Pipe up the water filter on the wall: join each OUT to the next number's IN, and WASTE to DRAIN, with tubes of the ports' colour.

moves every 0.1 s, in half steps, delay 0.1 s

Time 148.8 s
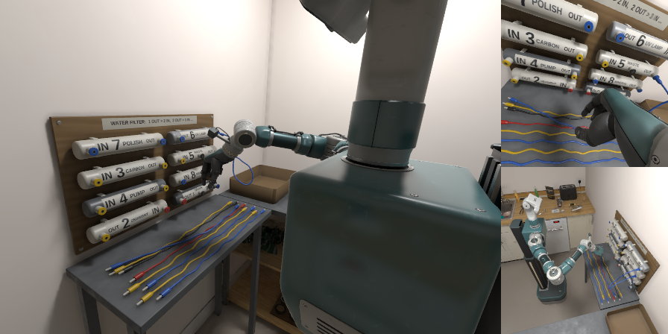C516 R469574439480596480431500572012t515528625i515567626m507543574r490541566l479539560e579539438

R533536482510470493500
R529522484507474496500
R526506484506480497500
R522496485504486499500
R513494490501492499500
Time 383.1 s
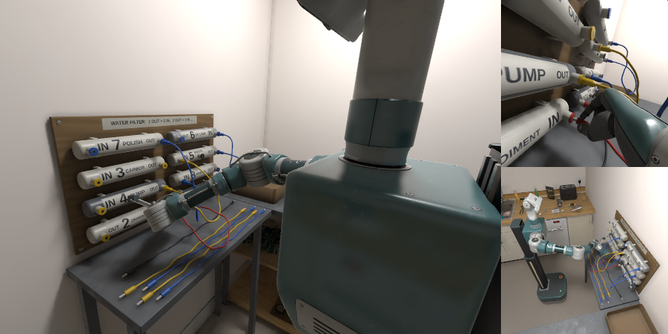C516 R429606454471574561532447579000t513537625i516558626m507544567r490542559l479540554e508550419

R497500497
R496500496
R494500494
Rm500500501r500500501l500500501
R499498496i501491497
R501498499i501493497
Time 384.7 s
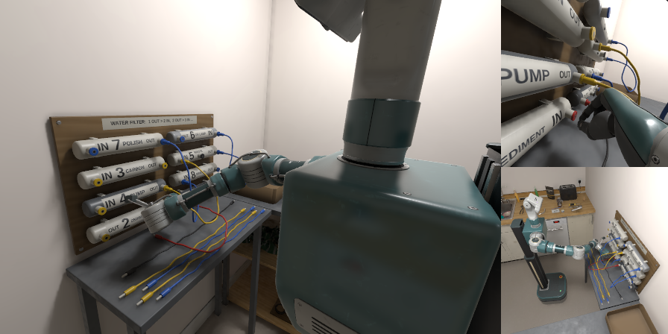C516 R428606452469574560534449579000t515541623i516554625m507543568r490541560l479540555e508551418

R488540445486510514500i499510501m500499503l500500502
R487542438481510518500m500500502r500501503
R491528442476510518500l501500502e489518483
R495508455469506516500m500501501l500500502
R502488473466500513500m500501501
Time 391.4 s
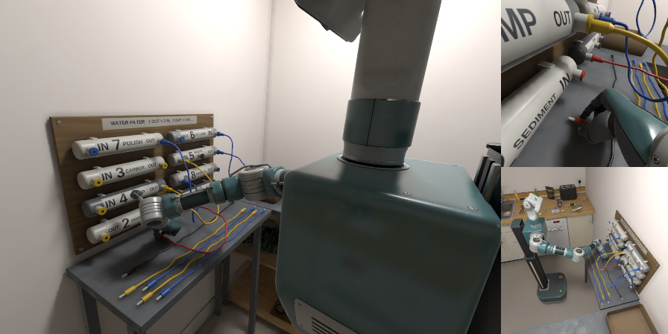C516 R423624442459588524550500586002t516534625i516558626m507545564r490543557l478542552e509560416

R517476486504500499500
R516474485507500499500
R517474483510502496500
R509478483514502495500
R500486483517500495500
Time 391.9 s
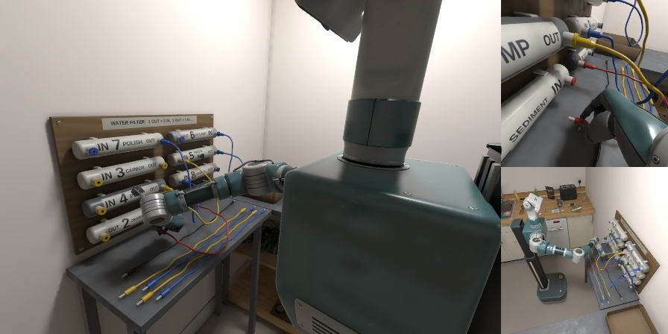C516 R428618439461588529551494586002t516534625i516558626m507545564r490543557l478542552e511557419

R493492487518500496500
R487496490518502496500
R485498493520502495500
R483500494521502496500
R486500497521502493500
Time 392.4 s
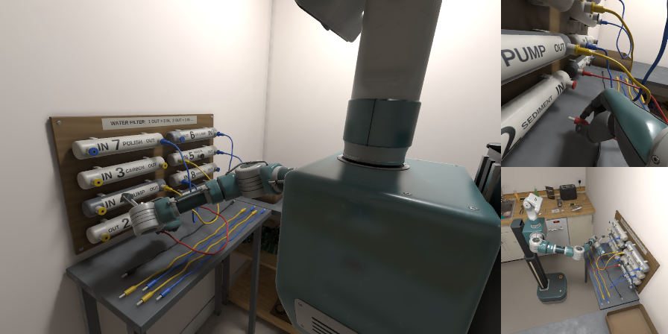C516 R426616437466583543551478583002t516534625i516558626m507545564r490543557l478542552e505558414

R486498497521502493500
R487498498520502492500
R490498501519502493500e471504464
R493496501520502492500
R494492503519502490500
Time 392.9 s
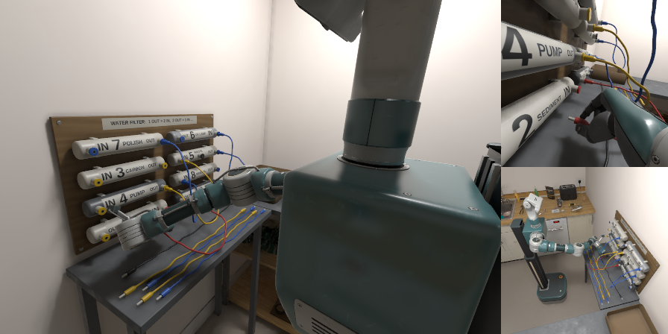C516 R422616438472576559550460576002t516534625i516558626m507545564r490543557l478542552e497560405

R497494503519502490500
R500492506519502490500e489524472
R504492507519502490500e493530476
R508490509517502489500e497526483
R515488510517502489500e506522494
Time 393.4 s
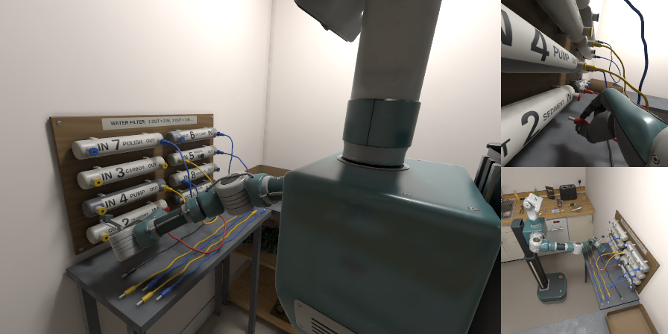C516 R422614440480567571547443567002t516534625i516558626m507545564r490543557l478542552e494564398

R524488513517502489500e513518507
R534486515516500490500e518508524
R541482516516500490500
R541482516513498493500
R538484516510498493500
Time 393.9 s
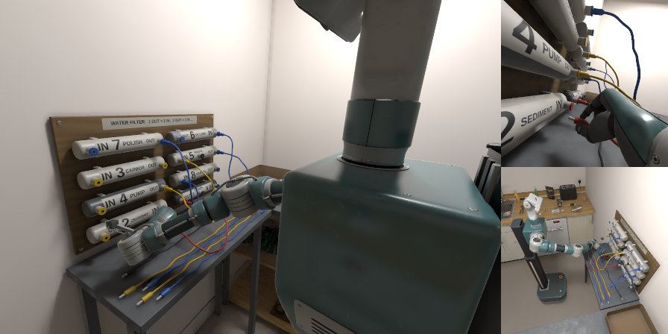C516 R430610445487557581541428556002t517534625i516558626m507545564r490543557l478542552e500566405

R532486516509500495500
R525488517509500495500
R510490516507500496500
R494494514504500496500
R484496510
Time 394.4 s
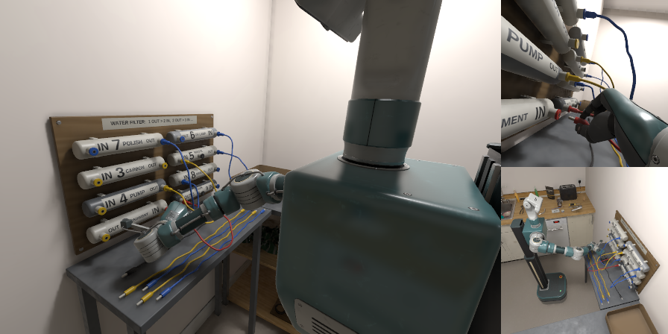C516 R436607450489552585537423552002t517534625i516558626m507545564r490543557l478542552e504564410

R486498505501500499500
R493500501
R499500499
hold
hold
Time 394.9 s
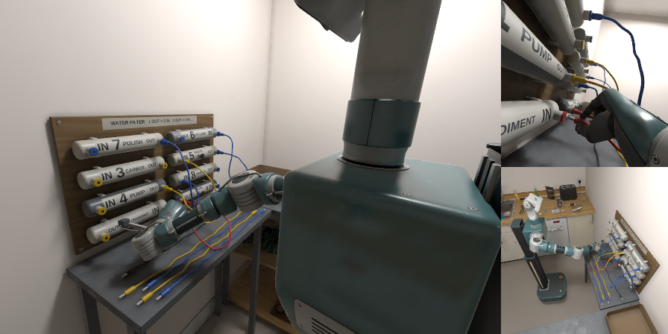C516 R433607452490551585536422551002t517534625i516558626m507545564r490543557l478542552e502565407

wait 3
R500498497
hold
hold
R499498499499496496500t499510497m500500499l500500499
R497498500496492493500
R496496501496492493500
R497496500497494494500
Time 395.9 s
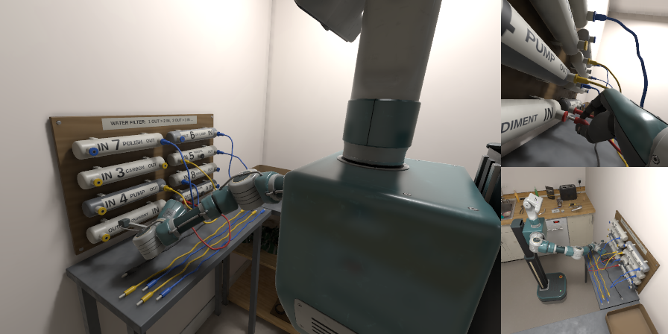C516 R432607452488553584532422554002t516534625i516558626m507545563r490543556l478542551e502564408

hold
R500498497
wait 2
R501498499
R500498500
R497498500
R496498499
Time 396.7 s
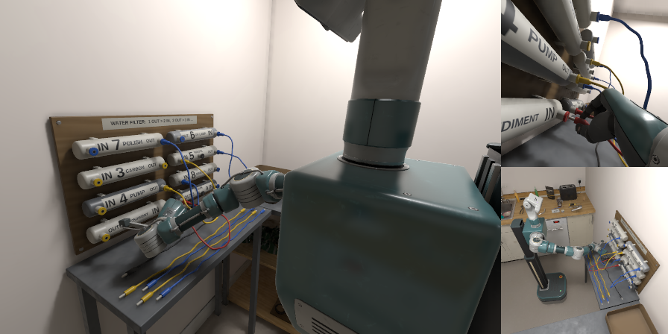C516 R432606452488554583529422555002t516534625i516558626m507545563r490543556l478542551e503563410

R496498499
hold
R499500499
hold
R500498497
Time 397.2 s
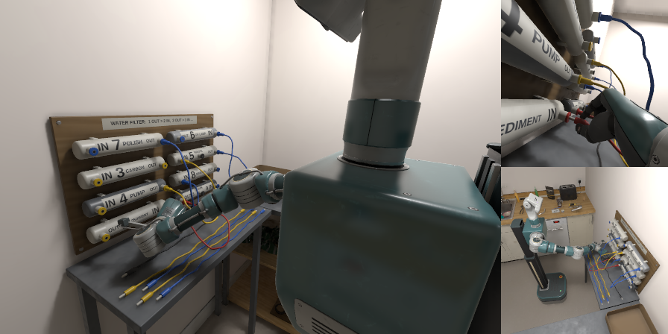C516 R431606453488554583529422555002t516534625i516558626m507545563r490543556l478542551e502563409

hold
hold
R500498497
hold
R497498497
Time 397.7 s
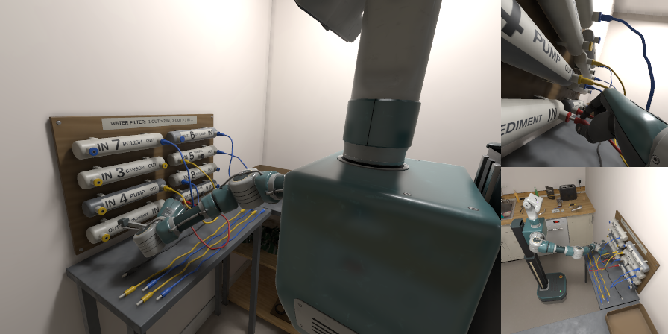C516 R431606453488554583529422555002t516534625i516558626m507545563r490543556l478542551e502563409

R497498497
R497498497t499509498m500500501l501500501
R496498499
R494498500
R494500500t500510497
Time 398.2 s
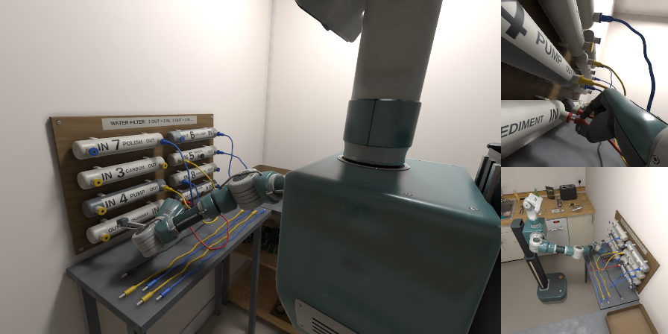C516 R430606453488554583529422555002t516534625i516558626m507545564r490543556l478542551e502564408

R494500500t500512496i502488496
R494500500t501513495i502487495m500500499
Rt502514495i503485494
Rt503516495i503484494l500500499
Rt503517494i503483493
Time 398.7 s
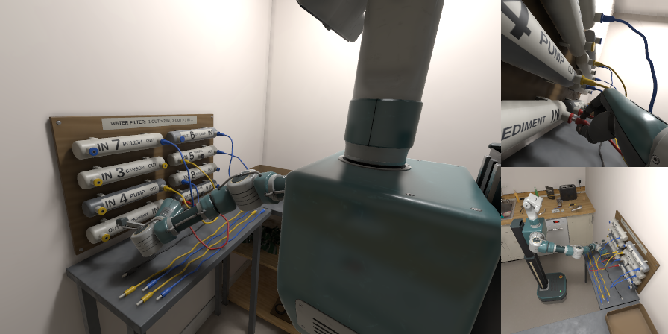C516 R430606453488554583529422555002t515535625i516558626m507545563r490543556l478542551e501564407

hold
hold
R499502499
hold
hold
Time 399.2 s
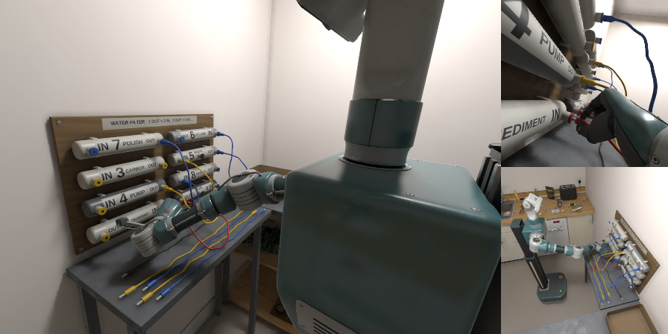C516 R430607453488554583529422555001t515535624i516558625m507545563r490543556l478542551e501564407

hold
hold
R499498501
R499500501
R497502500
hold
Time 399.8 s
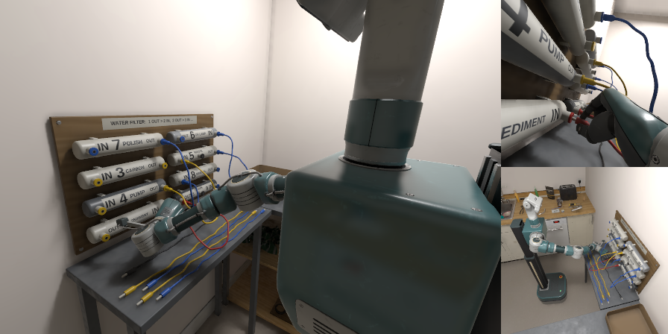C516 R430607454488554583529422555001t515535624i516558625m507545563r490543556l478542551e501564407

R496500499
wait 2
R496500499
R497500497
R496500496t504517495i503483494
R496498496
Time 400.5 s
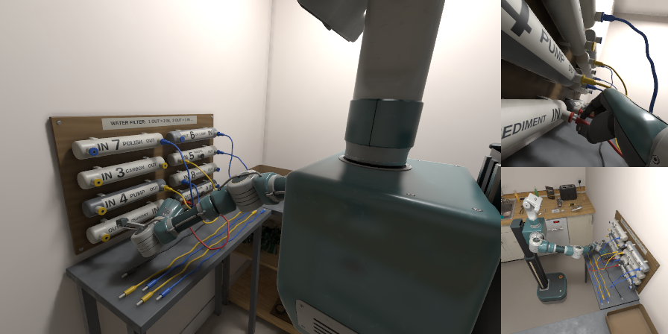C516 R430607454488554583529422555001t515535624i516558625m507545563r490543556l478542551e501564407

R497498497
R499498501
hold
R497500503
R496500501
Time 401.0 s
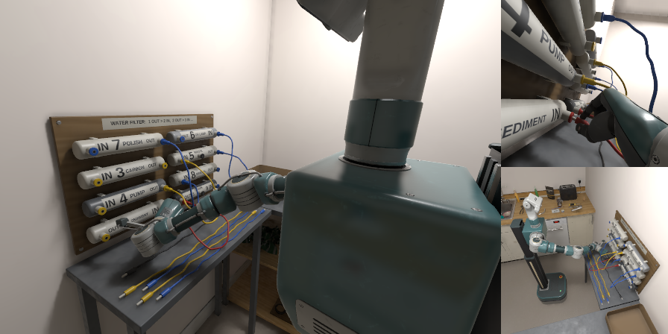C516 R430607453488554583529422555001t516535625i516558626m507545563r490543556l478542551e501564407

hold
hold
hold
R496498499t504520492i504479491
Rt505531486i506470485m500500501l500500501
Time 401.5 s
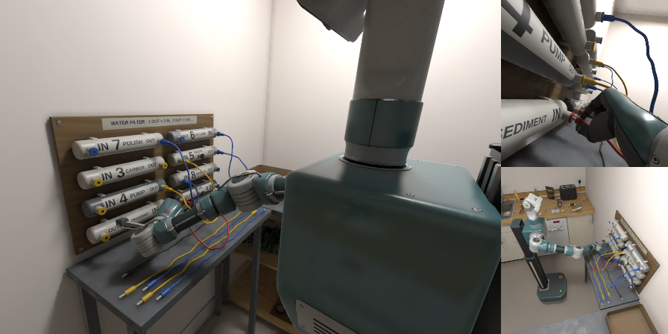C516 R429607454488554583529422555001t516535625i516558626m507545563r490543556l478542551e501564407

R494498500t505534483i507466481
R493498501t505534483i507465481e492496491
R491500503m499500499
R489500503
R489500503
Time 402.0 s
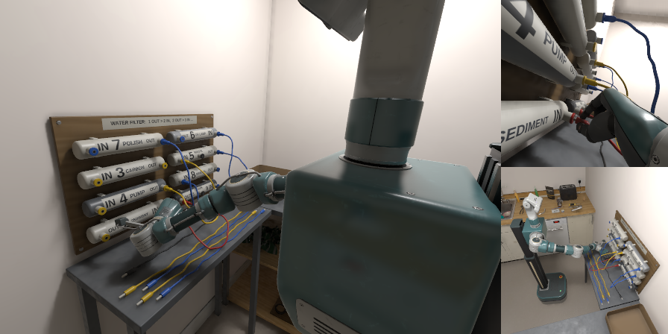C516 R429607454488554583530422555000t515537624i516558626m507545563r490543556l478542551e500564406

R487500504
R486502505
hold
R487502504t506533483l500500499
hold
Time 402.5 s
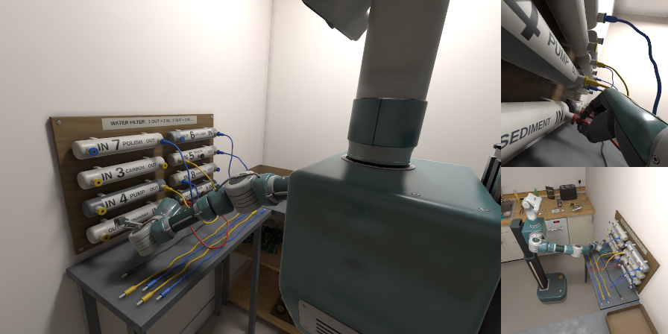C516 R428607454489554584530422554000t514537624i516558626m506545563r490543556l478542551e499564404

hold
hold
hold
R497500500t504517494i504481493
R501498496t501500500i500499500
R507500493t500499500i499501500
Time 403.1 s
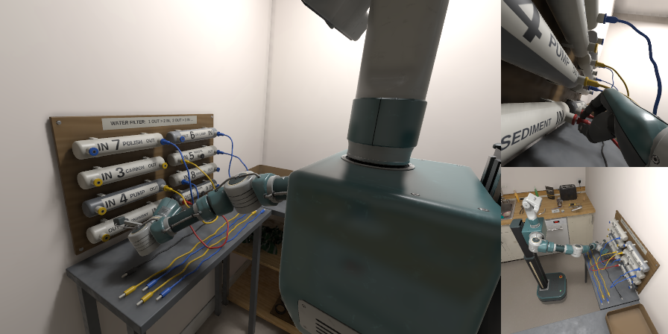C516 R428606454489554584530422555000t512538624i516559626m506545563r490543556l478542551e499564404

R516502490t499499500i498501500
R530504488t499499499i499501499
R538504485t500497500i500501499
R527502488t501495500i500502499m500499504r500499502l501499503
Rt502496500i500501499r500497504
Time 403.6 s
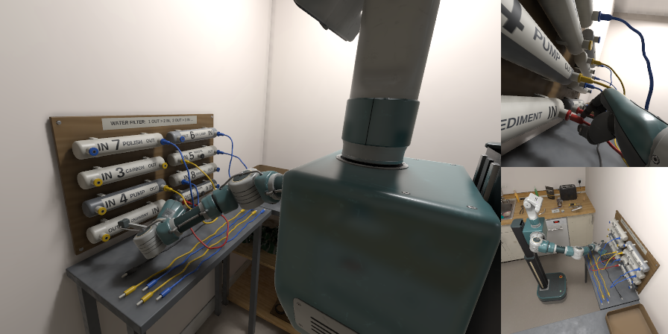C516 R433608452488554583529422555004t512534624i515562626m506545563r490543556l478541551e504564411

Rm500499508r500498506l501498506
Ri500499500m500500505r500499503l500499503
Rt501502500i500498500m500500507r500500506l500499505
Rt501503501i500496500
Ri500495500l501500503
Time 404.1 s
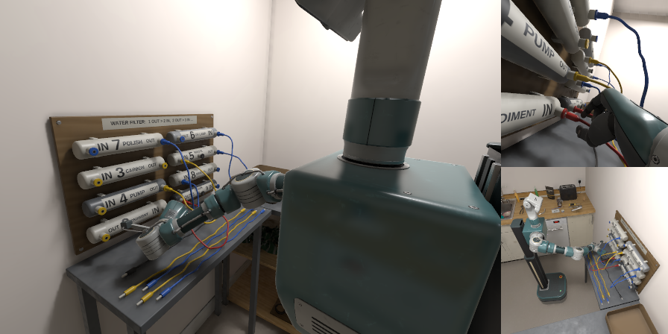C516 R434608452488554583529422555007t514531624i516563625m506543571r490540563l478539557e504564410

Rt500504500i500495500
Rt500505500i500495500
Rt500505500i500495500
Rt501504500i501494500
Rt500505500i501494499
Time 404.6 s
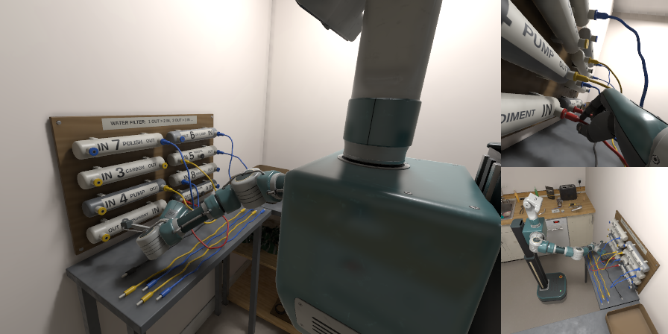C516 R434607452488554583529422555000t515537625i516557626m506543574r490540566l479539559e504564410

Rt500507499i501492498
Rt500508499i500497499
Rt501509497i502489497r500500499
Rt502520493i504478492m500500497r500500497l500500498
Rt504529486i506468485
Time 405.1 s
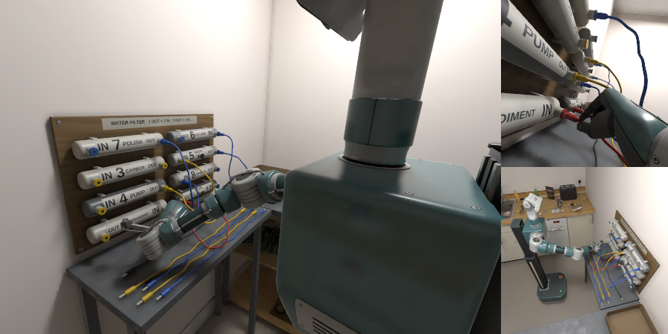C516 R434607451488554583529422555000t514539626i516557627m506543574r490540566l479539559e504564410

Rt504532485i507467484m500500497r500500497l501500497
Rt504532485m500500497r500500497
R499502499m500500497r500500497l501501498
R496502501m500500497r500500497l500500498
R493502501m500500497r500500497l500500498
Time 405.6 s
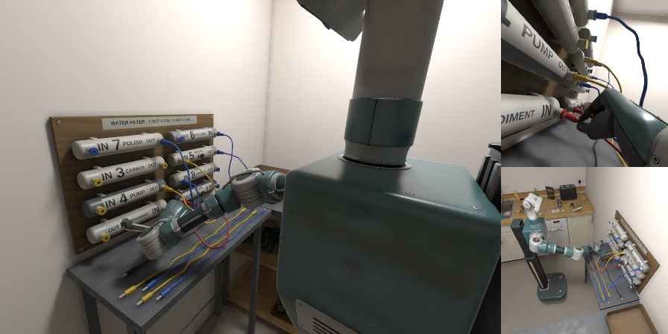C516 R434607452488554583530422555000t515538625i516554626m506543569r490540561l479540555e504564410

R490502501t504531486i506469485m500500497l500500498
Rt503525490i505474489m500500497r500501498l500501498
Rt502523491i504477490m500501498
Rt503524490i505476489l500501499
Rt503526490i505474489r499502499
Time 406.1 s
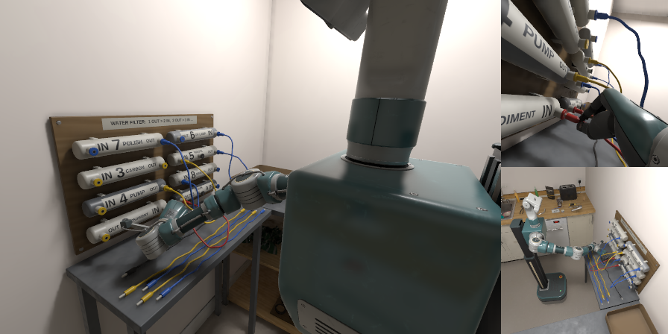C516 R434607452488554584530422555000t515538625i516554626m506544565r491541558l479540553e503564409

R493502501t503526489i505473488
R490502501t503527488i505471487
R487502504t504529488i506471487
R486502505t504530487i506470486
R483504505t504531486i506469485m500501499
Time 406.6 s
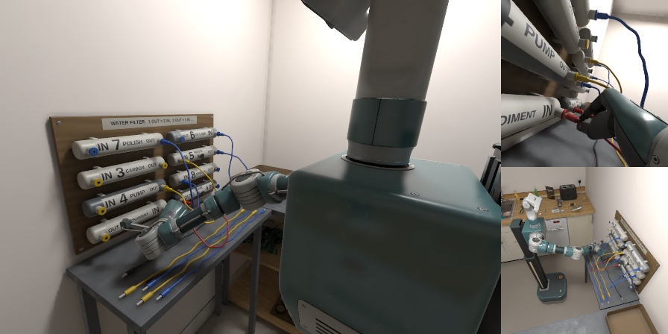C516 R433607452489554584530422554000t515538625i516554626m506544564r490543557l479541552e503564409

R483504505t504532485i506468484r500500499l500501499
R481502507
hold
R481504507m500500499r500501499
hold
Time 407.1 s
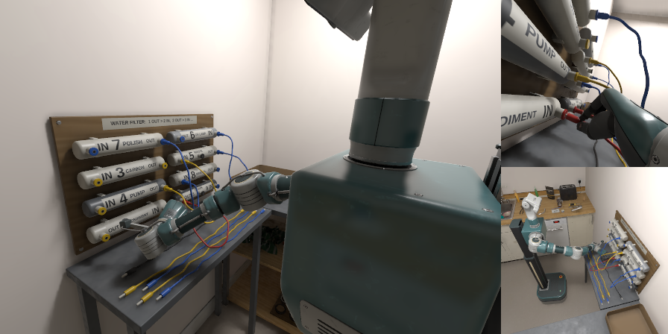C516 R433607452489554584530422554000t515538625i516554626m506545563r490542556l478542551e503565408

hold
R483502508
R483500508
R480500508
R477502508
R477504508
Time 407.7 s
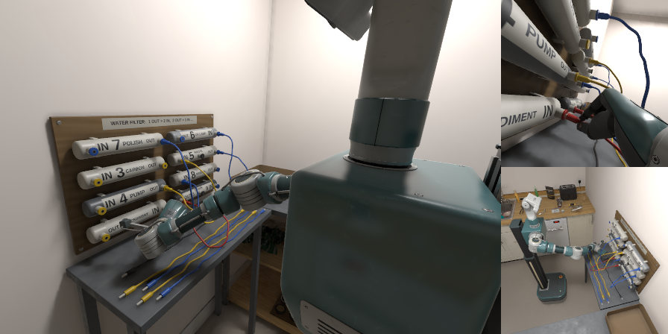C516 R433607452489554584530422554000t514538625i516554626m506545563r490543556l478542551e502564408

R481506507
R483506508
R483504508
hold
R481504507
hold
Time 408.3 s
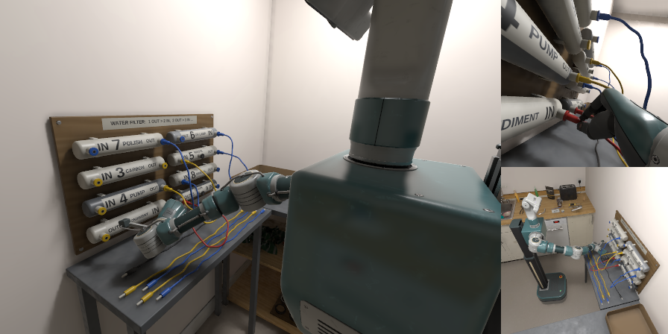C516 R432607453489554584530422554000t514539625i516555626m506545563r490543556l478542551e502565408

hold
R489504505t504528487i506471486m500500501r500500501e496492501
R496502504t502514494i503486494m500499505r500500503l500499501
R500500503t501496498i500505499m500498510r500496506l501499504
R503498500t501490499i499511499m500500508r500496506l501498505
R506492489t501488500i499511499m500500506r500498506l500499504
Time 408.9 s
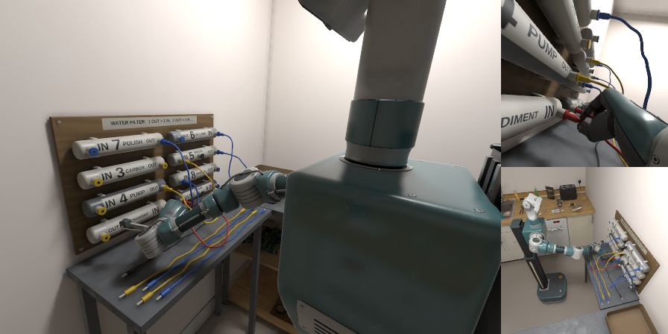C516 R433607453488554583529422555000t514537624i516557626m506543570r490541560l479541554e502563409

R513486473497498500500
R518480458494494500500t500497501i499502500r500501503l500500502
R518476447489490500500
R514474431483484500500t500501500l500500502
R510472418479480498500i500499500e507456521
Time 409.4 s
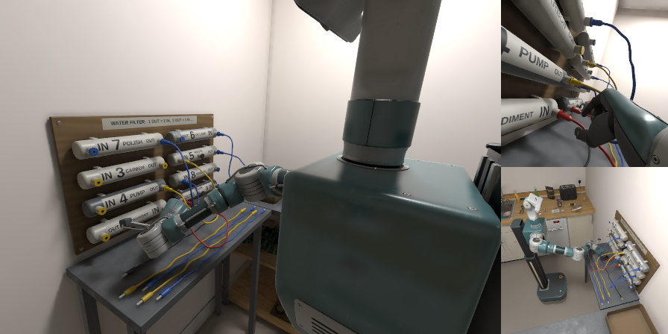C516 R435603443483559579526426562013t515527625i515566625m506544574r490540566l478540558e506560414

R512470408477478497500e494430514
R513466404476476495500l501499501e500430514
R519462407473474492500e510450516
R523458417473474490500e517456520
R530454427475474485500
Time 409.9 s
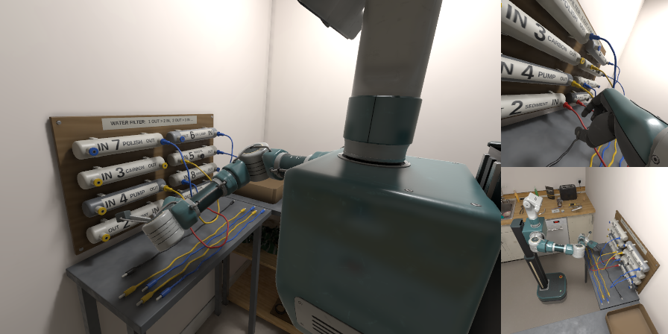C516 R438595419470576558507441581012t515528624i515565625m506544574r490540566l479539560e508545419

R535448438476476484500e526454525
R543442456478478480500
R553438471482478476500e548438529
R562434493485478473500
R569434511488478470500
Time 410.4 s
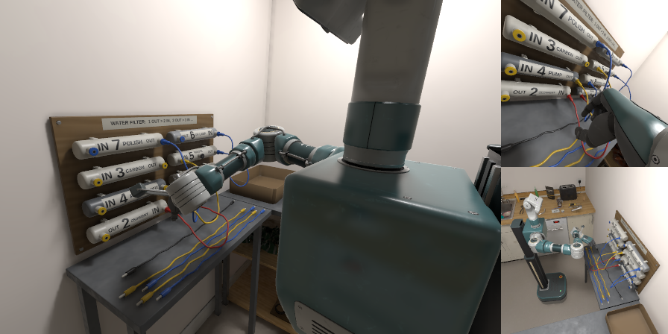C516 R450581406474590535480460589012t515528624i515565625m506544574r490540566l479539560e517532426

R571438534491480467500
R571444548496482467500e604454536
R567454564499482467500e608464529
R561468575501480469500e611480523
R554482584502480470500e609496518
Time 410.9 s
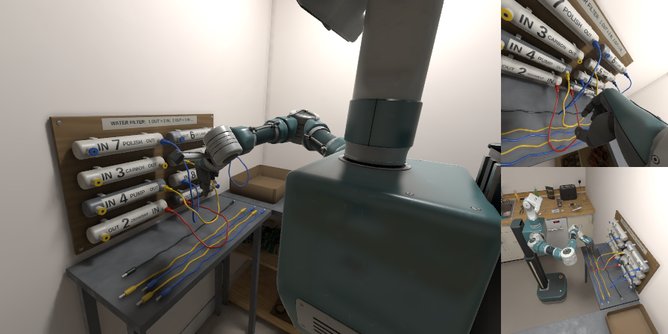C516 R471566420499596527452476584012t515528624i515565625m506544574r490540566l479539560e549519437

R546492591506482472500e595506512
R538506597508482473500e581514506
R528516598508482476500e571518504
R521526599507484479500e555522502
R517532598509484480500e540522501
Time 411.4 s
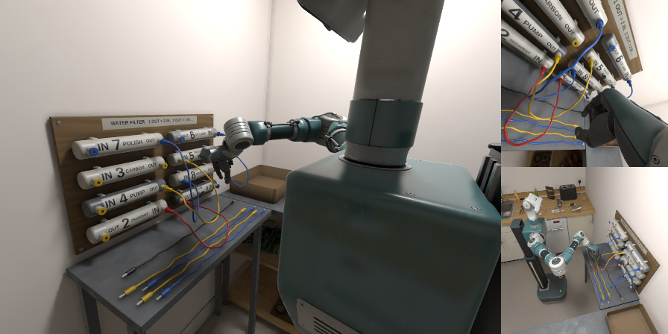C516 R481567444515594532436485575012t515528624i515565625m506544574r490540566l479539560e567521438

R511536598510482482500e531522501
R508540595509482483500e523520500
R507546593507484485500e511516500
R502548592509484486500
R500548592510484487500
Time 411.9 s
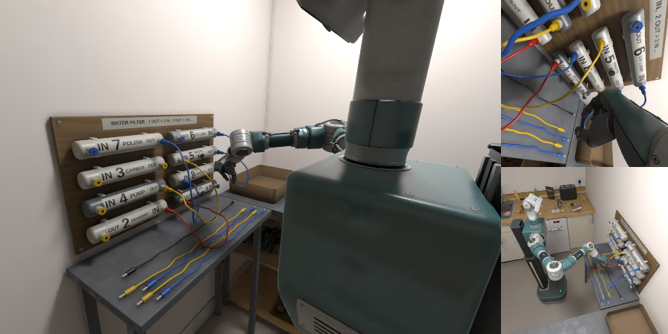C516 R485579471525588541423493564012t515528624i515565625m506544574r490540566l479539560e574526438

R498550590510484487500
R495552590510484487500
R494554589510486487500
R495556588510486490500
R494556586510484490500e459520503
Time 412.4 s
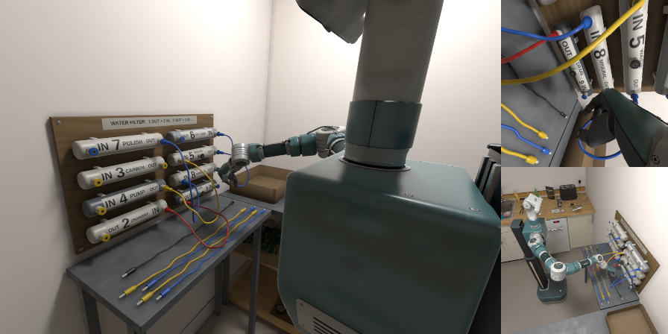C516 R485593497530580551415499552012t515528624i515565625m506544574r490540566l479539560e570531439

R493556585510484490500
R491554580509486492500
R493550568507488493500
R493544554507490496500
R494540534506492497500
